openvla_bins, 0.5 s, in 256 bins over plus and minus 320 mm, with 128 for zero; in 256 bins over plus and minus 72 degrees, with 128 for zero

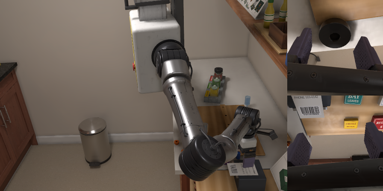R 380 228 1156, 8 87 49, 8 48 -87, 94. L 214 56 1838, 31 83 47, -38 56 -74, 74. Base. Camera 1861, -8 -87 -49

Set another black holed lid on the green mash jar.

128 128 128 128 128 128 255 130 136 132 127 128 128 191 128 128 128
